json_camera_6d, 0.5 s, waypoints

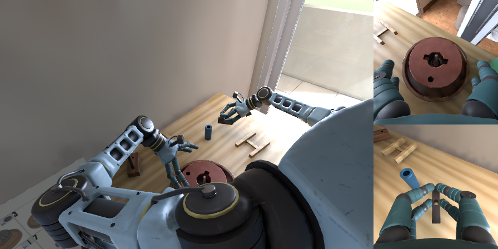R 189 -41 983, -73 37 58, 22 -67 71, 1, tips 19 -10 129, 19 8 128, -19 14 130, -19 -13 130. L 9 150 691, 71 61 35, -23 66 -71, 112, tips 19 81 122, 19 -81 122, -19 -81 122, -19 81 122. Base. Camera 737, -3 -73 -68
{"right": {"position": [0.189, -0.041, 0.983], "rotation": [-0.651, -0.645, -0.400, 0.222, -0.666, 0.712], "gripper": 0.001, "thumb": [0.019, -0.010, 0.129], "index": [0.019, 0.008, 0.128], "middle": [-0.019, 0.014, 0.130], "ring": [-0.019, -0.013, 0.130]}, "left": {"position": [0.009, 0.150, 0.691], "rotation": [0.668, -0.429, -0.609, -0.226, 0.662, -0.714], "gripper": 0.112, "thumb": [0.019, 0.081, 0.122], "index": [0.019, -0.081, 0.122], "middle": [-0.019, -0.081, 0.122], "ring": [-0.019, 0.081, 0.122]}, "base": [0.000, 0.000, 0.000]}

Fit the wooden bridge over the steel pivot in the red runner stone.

{"right": {"position": [0.189, -0.043, 0.981], "rotation": [-0.648, -0.645, -0.404, 0.221, -0.668, 0.711], "gripper": 0.008, "thumb": [0.019, -0.013, 0.130], "index": [0.019, 0.012, 0.130], "middle": [-0.019, 0.012, 0.129], "ring": [-0.019, -0.011, 0.129]}, "left": {"position": [0.009, 0.150, 0.691], "rotation": [0.667, -0.429, -0.609, -0.226, 0.662, -0.714], "gripper": 0.112, "thumb": [0.019, 0.081, 0.122], "index": [0.019, -0.080, 0.122], "middle": [-0.019, -0.080, 0.122], "ring": [-0.019, 0.081, 0.121]}, "base": [0.000, 0.000, 0.000]}
